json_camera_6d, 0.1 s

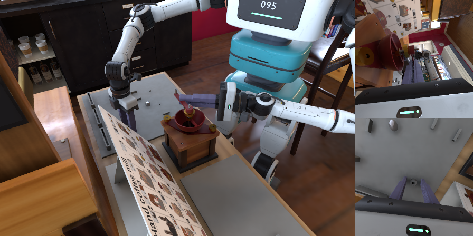R -195 36 954, 3 75 67, 67 48 -57, 48. L 19 -62 785, -99 -7 12, -3 -75 -66, 4. Base. Camera 1455, -3 -75 -66
{"right": {"position": [-0.195, 0.036, 0.954], "rotation": [0.746, -0.459, 0.483, 0.666, 0.482, -0.570], "gripper": 0.048}, "left": {"position": [0.019, -0.062, 0.785], "rotation": [-0.136, 0.657, -0.742, -0.029, -0.751, -0.660], "gripper": 0.004}, "base": [0.000, 0.000, 0.000]}

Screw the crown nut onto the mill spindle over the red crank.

{"right": {"position": [-0.195, 0.036, 0.954], "rotation": [0.744, -0.460, 0.484, 0.667, 0.481, -0.569], "gripper": 0.008}, "left": {"position": [0.019, -0.061, 0.786], "rotation": [-0.135, 0.661, -0.738, -0.029, -0.747, -0.664], "gripper": 0.004}, "base": [0.000, 0.000, 0.000]}
